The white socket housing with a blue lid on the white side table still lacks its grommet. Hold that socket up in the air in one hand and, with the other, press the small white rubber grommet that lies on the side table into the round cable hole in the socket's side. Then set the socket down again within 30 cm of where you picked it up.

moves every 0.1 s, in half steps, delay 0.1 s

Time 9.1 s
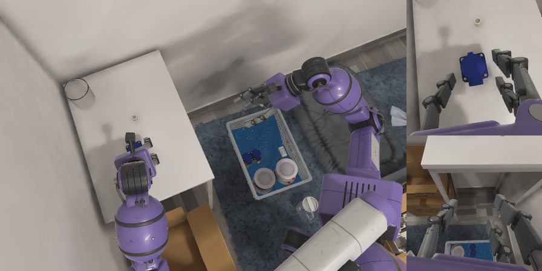C570 R521756363433572484488510599037e625767364 L441752327480585548592501538076e468743227

R398502501501516476500 L495524509
R402496499501516476500 L497518508
R416488500499514479500 L498512506
R427484496499512482500 L499506504
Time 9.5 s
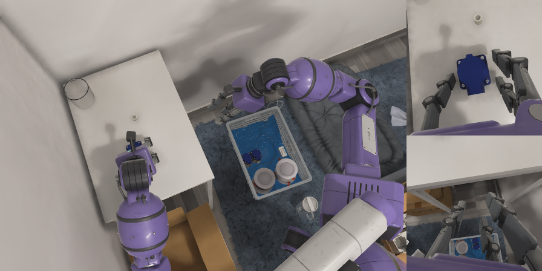C570 R502757363445583490500511599034e610737374 L441756329480585548592501538076e469745227

R437482496501512483500 L499502502
R452480500501510486500
R462478503500510490500 L501500498
R463482502500508490500
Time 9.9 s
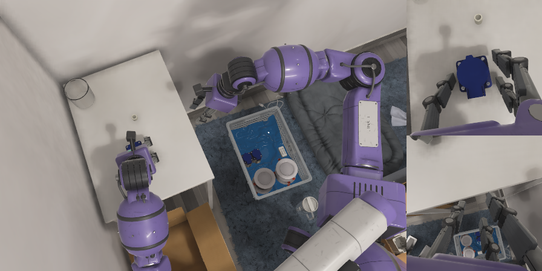C570 R489753362457590495510510599034e599698368 L441757329479585548592501538076e469745227

R466486498501506493500
R472488496499506494500
R484492498
hold
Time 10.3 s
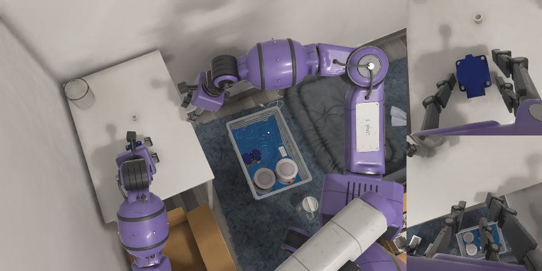C570 R483750362462592496514510598034e590685361 L441757329479585548592501538076e469745227

hold
hold
hold
R503498502
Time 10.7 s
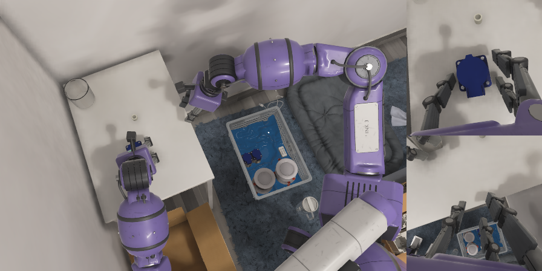C570 R483750362462592496514510599034e591685361 L441757329479585548592501538076e469745227

R507496508
R510492516502502501500
R514490524502504501500
R519488528499506502500
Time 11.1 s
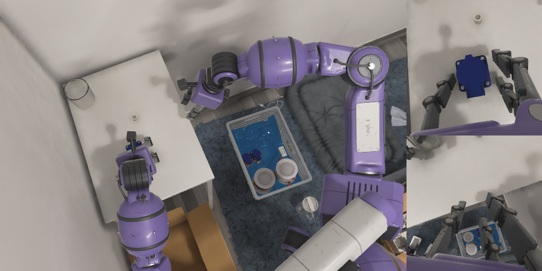C570 R486748366461592497516510598034e594688363 L441757329480585548592501538076e469745227

R522488533499508502500
R526488535499508502500
R527490537499508502500
R527496537497508500500
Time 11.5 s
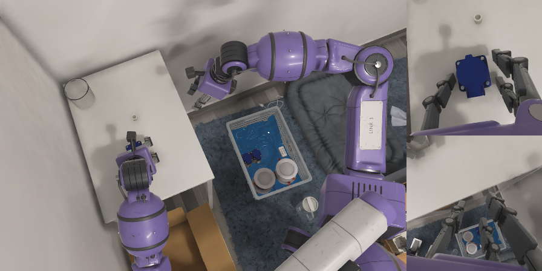C570 R491746372459591498521511597034e600695367 L441757329480585548592501538076e469745227

R525500533497508500500
R522504527497508498500e511550519
R515510522497506498500
R509510515496504499500e495552516
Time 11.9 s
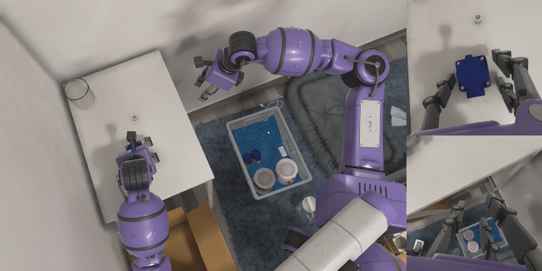C570 R495747379459591498526514596034e602708372 L441757329479585548592501538076e469745227

R501514508494502498500e484560518
R491514498e472560516
R483514489498498496500e462556513
R478512483498498496500e451554510 L500500500e500504503
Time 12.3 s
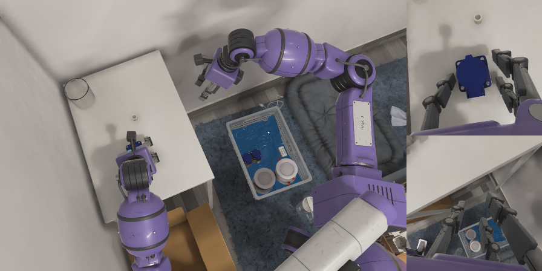C570 R494749379461592495527516595034e597721375 L441757329479585548592501538076e469745227

R472506478498496496500e445550508 Le501500498
R467500471501494496500e439540503
R465496467502494497500e434532499
R463494466502494497500
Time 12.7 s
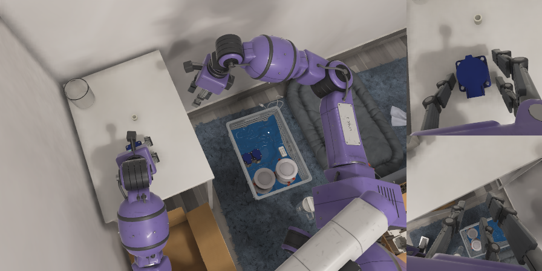C570 R487750373464593494523515596034e584730376 L441757329479585548592501538076e469745227

R465490467504494495500
R468486467505494497500
R471484469506496499500
R477486474506496499500
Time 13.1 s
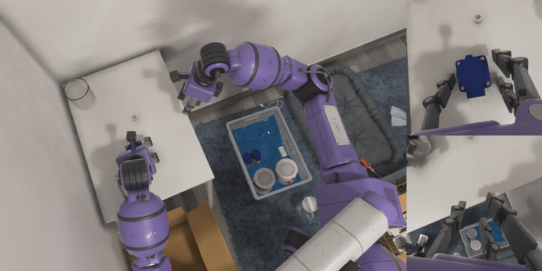C570 R479747366467594496520512597034e572732374 L441757329479585548592501538076e469745227

R482488478
R487490484503498500500
R492492491
R495496496500498500500
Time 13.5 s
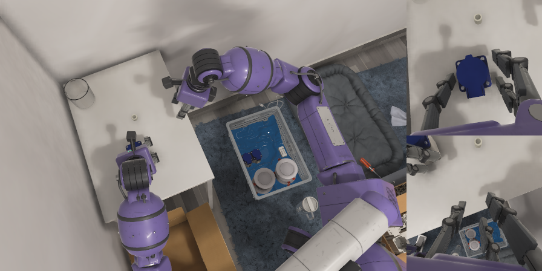C570 R476745362467594497518509598034e567732373 L441757329479585548592501538076e469745227

hold
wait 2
L500500500500500500460
hold
hold
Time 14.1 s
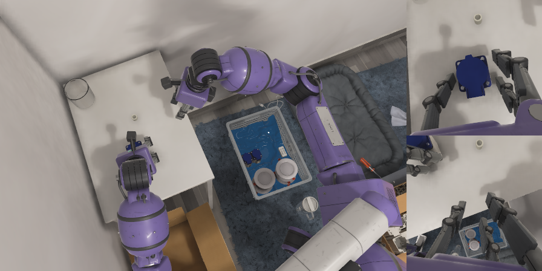C570 R476745362467594497518509598034e567732373 L441757329479585548592501538076e469745227

hold
hold
hold
hold
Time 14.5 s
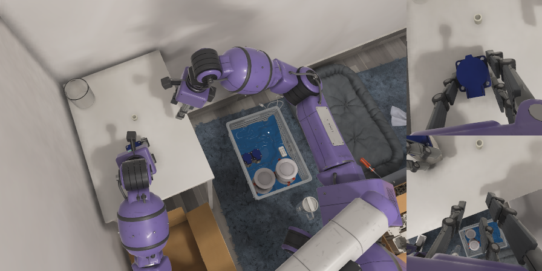C570 R476745362467594497518509598034e567732373 L441757329479585548592501538051e469745227

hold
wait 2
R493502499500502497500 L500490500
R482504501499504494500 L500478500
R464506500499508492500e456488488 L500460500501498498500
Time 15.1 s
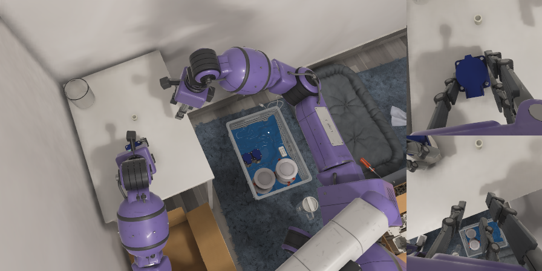C570 R474745362469595497519509598034e564732372 L441755329479585548592501538051e469744228

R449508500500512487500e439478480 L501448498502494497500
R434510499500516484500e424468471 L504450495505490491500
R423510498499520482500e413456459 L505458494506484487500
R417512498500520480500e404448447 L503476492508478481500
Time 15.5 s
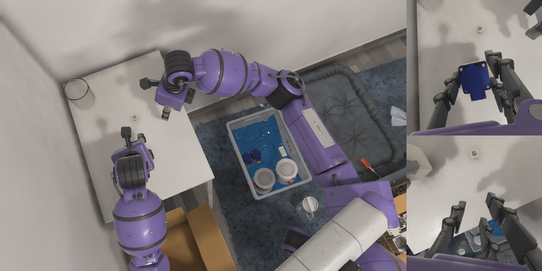C570 R461747362481598499531507595034e548725365 L441744329481585549589494545053e468738229

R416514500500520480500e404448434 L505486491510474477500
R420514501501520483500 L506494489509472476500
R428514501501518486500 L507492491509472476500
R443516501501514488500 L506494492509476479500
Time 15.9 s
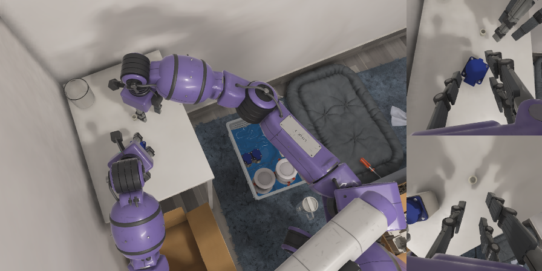C570 R444750362496600499545503589034e525716348 L443742327486584552575475561053e468740229

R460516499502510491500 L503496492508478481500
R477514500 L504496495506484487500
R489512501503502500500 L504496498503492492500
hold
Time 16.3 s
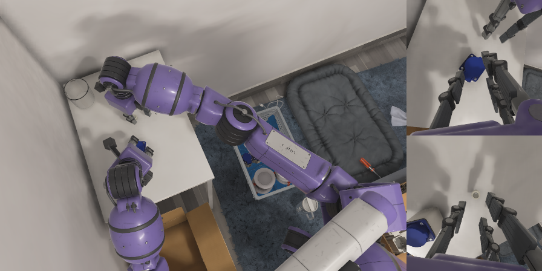C570 R438753362500600500549500587034e515713335 L443741325488583554564465568036e468742228

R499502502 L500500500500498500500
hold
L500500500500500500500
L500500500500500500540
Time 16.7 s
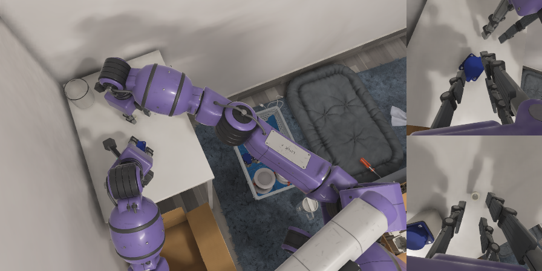C570 R438753362500600500549500587034e515713336 L443741325488583554563465569036e468742228

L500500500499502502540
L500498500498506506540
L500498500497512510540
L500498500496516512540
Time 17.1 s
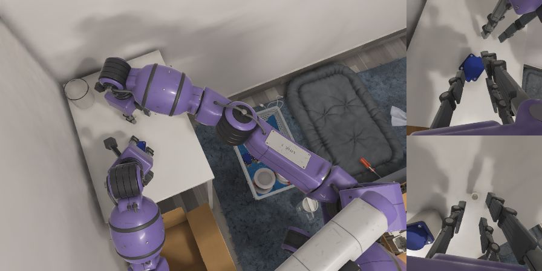C570 R438753362500600500549500587034e515713336 L443741325487583553568468566052e468741228

R498502499 L500500500494520513537
R497508500 L500500500494522518500
R497514500 L500502500492526519500
R497518500 L502504501492526519500
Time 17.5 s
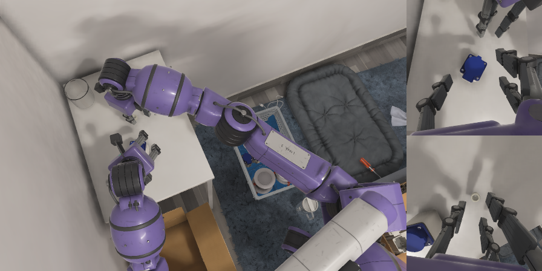C570 R438755362500600500549500587034e515714336 L444741325485584552582481555089e468739228

R497516500 L502508501492526519500
R499514502 L502514501492526519500
R499514502 L500524503494522518500
R499512502 L498534506496516512500
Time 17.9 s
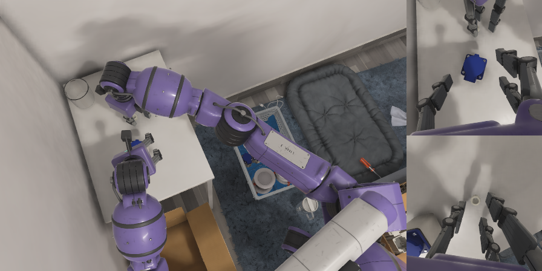C570 R437758362500600500549500587034e515716336 L444744326482585550592496539089e468739227

R500508500 L497542510498508506500
R500504500 L494544513498504503500
L495540516
L495534516500500500500
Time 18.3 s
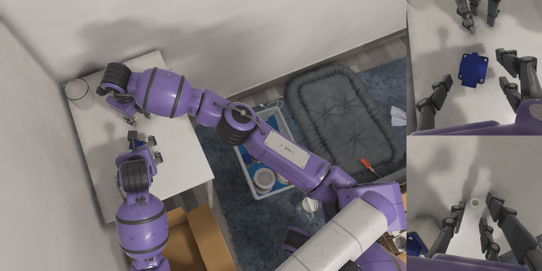C570 R437760362500600500549500587034e516717337 L443753329482585549594500534089e468743227

L496524512
L498514506
hold
hold
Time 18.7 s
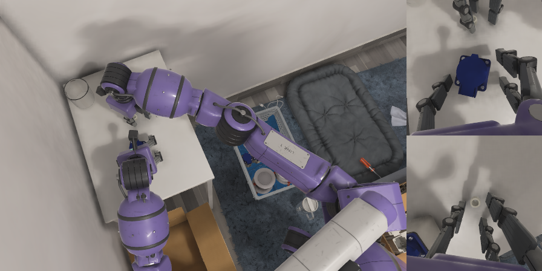C570 R437760362500600500549500587034e516717337 L442757330482585549594500535089e469745228

L500500500500500500460
L500500500500500500460
L500500500500500500460
hold
L500500500500500500460
L500500500500500500461
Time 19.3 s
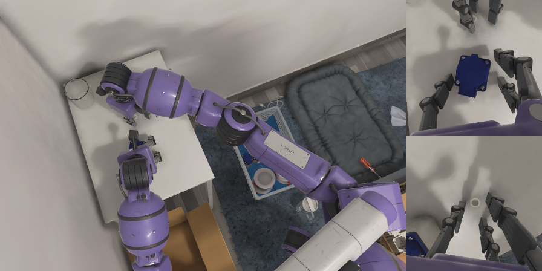C570 R437760362500600500549500587034e516717337 L442757330482585549594500535064e469745228

hold
hold
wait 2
L502500501500484500500
L502500501500468500500
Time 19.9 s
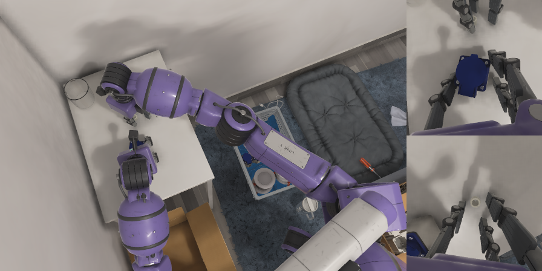C570 R437760362500600500549500587034e516717337 L442757330480585549592500539063e469745228

L503500502500462500500
L502500501500462500500
L502500501500462500500
L502500501500464500515
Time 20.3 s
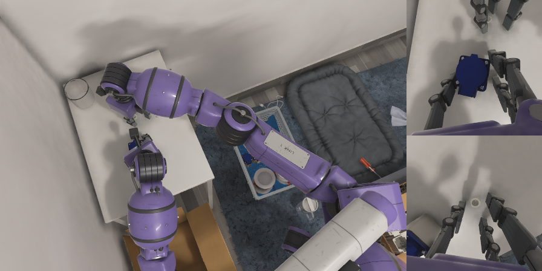C570 R437760362500600500549500587034e516717337 L443757331466585541577500564063e470745232

L502500501500478500500
L500500500
hold
hold
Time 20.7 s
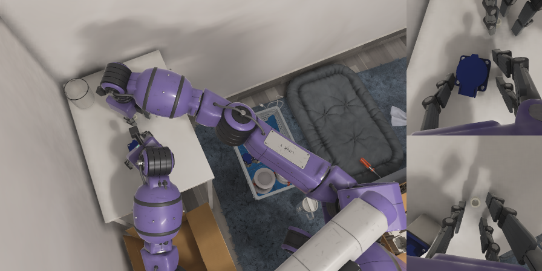C570 R437760362500600500549500587034e516717337 L443757331463585537570500571078e471744234

hold
L500500500500502500500
L500500500500514500500
L498500499500526500500
L497500498502532501500
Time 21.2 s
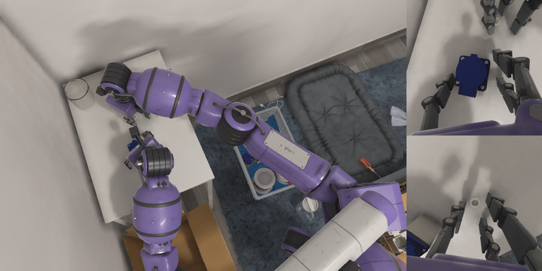C570 R437760362500600500549500587034e516717337 L443757331465585540575500566078e470744232

L497500498502534501500
L497500500500534500500
L497498500500532500500
L498498499501520498500
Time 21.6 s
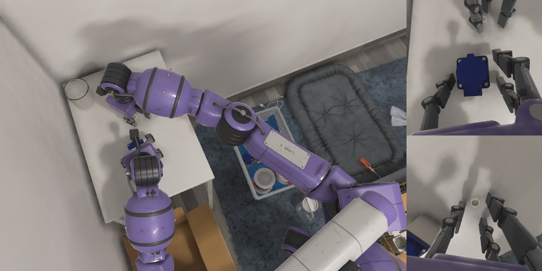C570 R437760362500600500549500587034e516717337 L442757331476585547589500545078e469745228

hold
L502500501500500500500
hold
hold
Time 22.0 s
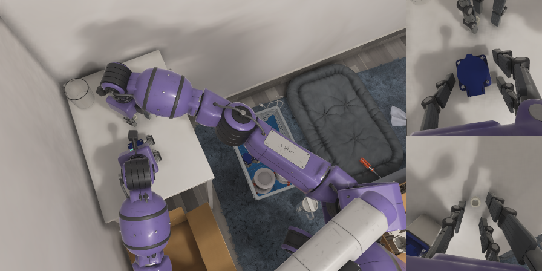C570 R437760362500600500549500587034e516717337 L442756331479585549592500539078e469745228

hold
R500500500500500500474 L500500500500500500460
L500500500500500500460
L500500500500500500460
hold
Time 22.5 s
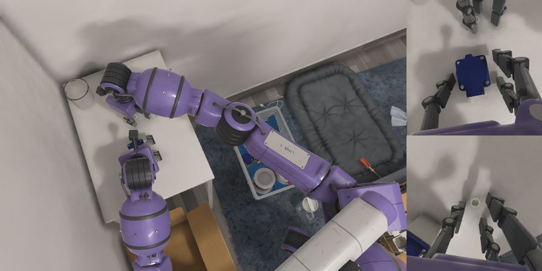C570 R437760362500600500549500587034e516717337 L442756331479585549592500539066e469745228

L500500500500500500470
hold
hold
hold
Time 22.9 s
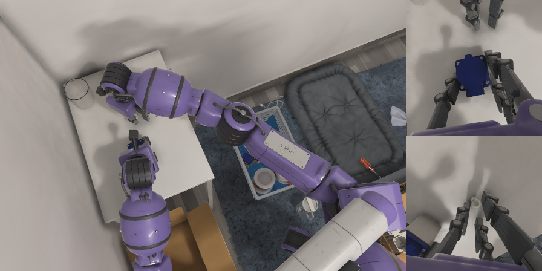C570 R437760362500600500549500587016e516717337 L442756331479585549592500539051e469745228

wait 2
L500494500
L500484500501498498500
L500470500502494497500
L500460500503492492500
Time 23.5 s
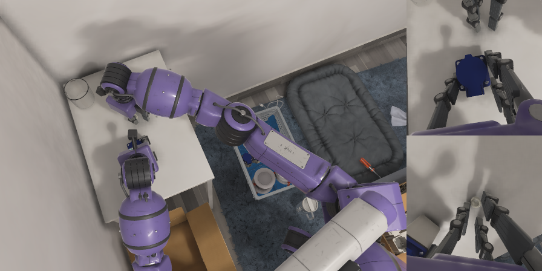C570 R437760362500600500549500587016e516717337 L442753331479584549591498541051e469743228

R503494500 L500454500506486487500
R506488499 L500454500508480481500
R510474500499500502500 L501460498509476479500
R516458500499502504500 L501468498510474477500
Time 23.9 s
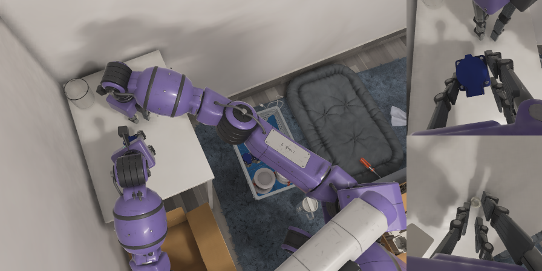C570 R438757362500600500549500587016e517716339 L442744330483584551583484553051e469739231

R525444497499504507500 L501476498510474477500
R533438493497504510500 L501480498510474477500
R537436489496506515500 L501482496510474477500
R540436485495510519500 L501482496510474477500
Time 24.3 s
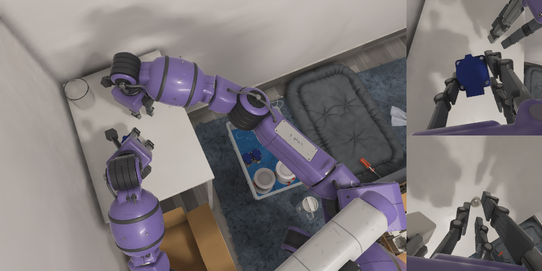C570 R445744361491600500552505585016e528714350 L442739330488583555567466566051e469739231

R542436482494512521500e578484556 L501480498511474476500
R542436479493512522500 L501480498511474476500
R538436474493512525500 L500480497510476477500
R536440470495512526500 L500484497510476477500
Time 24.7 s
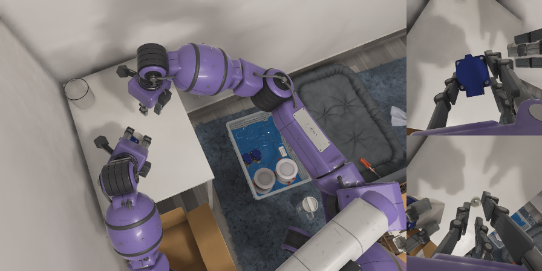C570 R454730356473596498558518579016e544711362 L442735329491580560545450574051e469739231

R536442467495512526500 L501484498510474477500
R535442462493512528500 L501482498510474477500
R532444456492512529500 L500480497510474477500
R530448452492514529500 L500480497511474476500
